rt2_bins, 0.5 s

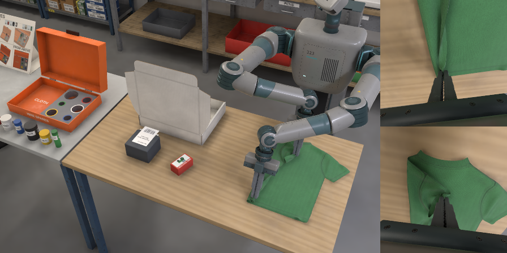R 494 19 828, 26 0 -97, -1 100 0, 2. L 795 -62 829, 34 0 -94, 0 100 0, 4. Base. Camera 1888 244 2183, -66 -36 -66, -45 89 -3

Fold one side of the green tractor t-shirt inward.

0 129 131 127 128 128 126 222 128 131 127 128 128 128 224 128 128 128
